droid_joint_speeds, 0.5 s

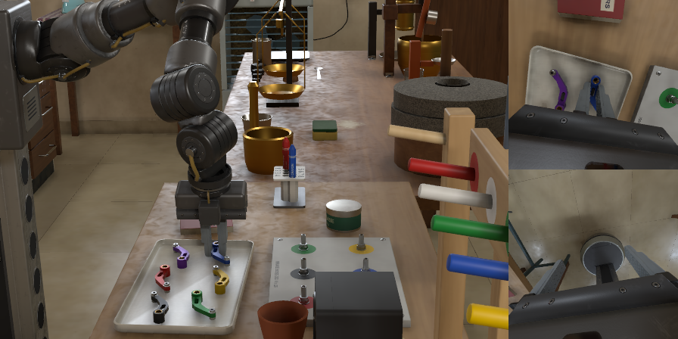R joints 142 -9 -131 101 -32 42 -157, 457 14 187, 0 0 -100, 0 -100 0, 110. L joints -49 130 11 98 -56 27 118, 405 552 20, -24 2 -97, 8 100 0, 12. Torso joints 616. Camera 1706 610 572, -95 1 -31, 1 100 -2

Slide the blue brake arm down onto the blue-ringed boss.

[0.00, 0.00, 0.00, -0.01, 0.00, 0.00, 0.00, 0.00, 0.23, 0.12, -0.15, -0.10, -0.11, 0.17, -0.50, 1.00, 0.000]
